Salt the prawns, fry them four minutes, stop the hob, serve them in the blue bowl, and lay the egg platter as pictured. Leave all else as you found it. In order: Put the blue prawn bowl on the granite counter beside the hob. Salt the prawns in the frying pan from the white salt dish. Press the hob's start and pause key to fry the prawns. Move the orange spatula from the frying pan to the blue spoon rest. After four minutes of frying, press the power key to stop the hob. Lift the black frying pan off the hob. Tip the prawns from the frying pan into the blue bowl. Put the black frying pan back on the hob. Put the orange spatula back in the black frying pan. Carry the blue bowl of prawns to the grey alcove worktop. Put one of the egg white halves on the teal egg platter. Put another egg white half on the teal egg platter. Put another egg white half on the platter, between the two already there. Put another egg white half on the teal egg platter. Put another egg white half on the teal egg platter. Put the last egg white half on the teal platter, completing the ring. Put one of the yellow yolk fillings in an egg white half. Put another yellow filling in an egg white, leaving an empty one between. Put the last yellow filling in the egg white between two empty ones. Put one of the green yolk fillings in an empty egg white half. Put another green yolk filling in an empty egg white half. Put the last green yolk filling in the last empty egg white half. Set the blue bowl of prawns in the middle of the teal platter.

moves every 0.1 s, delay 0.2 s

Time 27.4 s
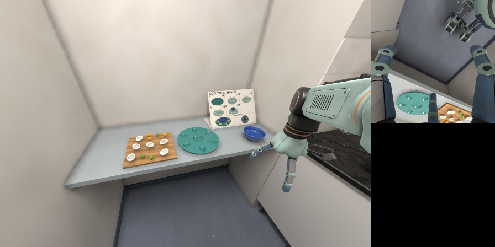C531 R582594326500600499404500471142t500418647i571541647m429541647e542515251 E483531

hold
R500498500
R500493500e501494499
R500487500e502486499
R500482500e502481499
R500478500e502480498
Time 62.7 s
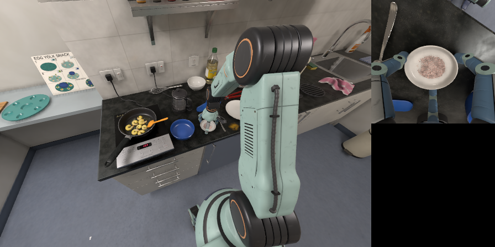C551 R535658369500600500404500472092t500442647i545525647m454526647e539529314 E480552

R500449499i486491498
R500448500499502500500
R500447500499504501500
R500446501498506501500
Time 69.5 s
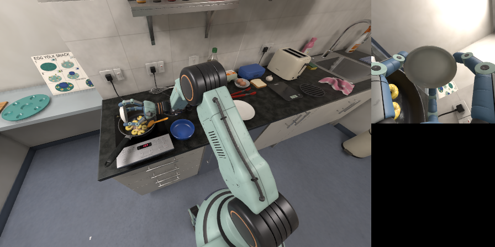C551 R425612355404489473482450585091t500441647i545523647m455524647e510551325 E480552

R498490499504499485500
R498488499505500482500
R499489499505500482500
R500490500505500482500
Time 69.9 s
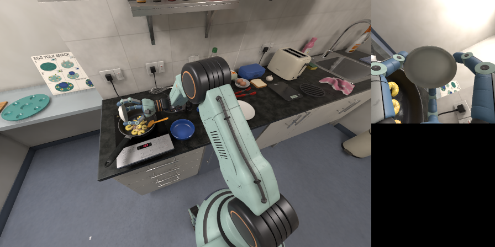C552 R425610355404500472475450583091t500441647i545523647m455524647e512545321 E480552

R502489500506500482500
R507488500506499483500
R512486502507498484500
R523485504509495487500t500513500i488490498m512490498
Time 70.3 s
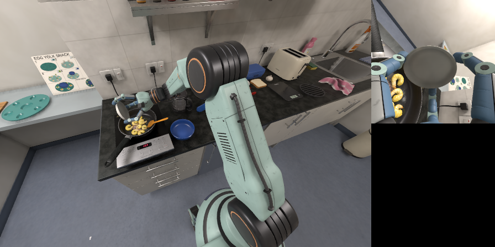C552 R425607355408528473462452579091t500441647i545523647m455524647e515534313 E480552

R533485505510491489500
R541484506510489490500
R545486507510488490500
R546491507510488489500
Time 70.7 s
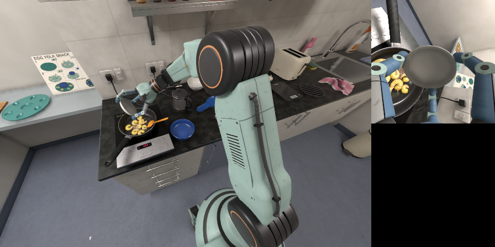C551 R435601356418550471447452569091t500441647i545523647m455524646e521527307 E480552

R546497506510489489500
R545502506510489490500
R545508506510488490500
R544514506510488489500
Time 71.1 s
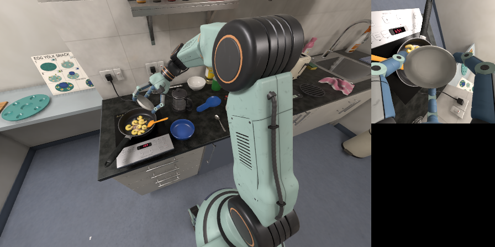C551 R455597359432566468429452551091t500440647i545523646m455523646e527523304 E480552

R544518506511488489500
R544521505510488490500
R545523505510488490500
R546524506510488489500
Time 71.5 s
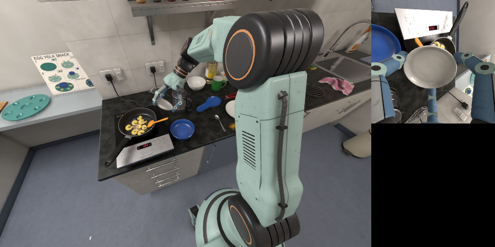C552 R473602361447579469416456533091t500441647i545523646m455523646e531522303 E480552

R545524506511489489500
R545524505511489489500
R545524504510489489500
R545525505510488489500
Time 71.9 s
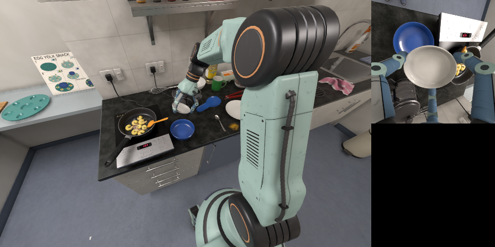C552 R496614364466591476406468509091t500441647i545523646m455523646e534521302 E480552

R545525505510488489500
R545525505511489489500
R544525504511489489500
R536527503509490491500
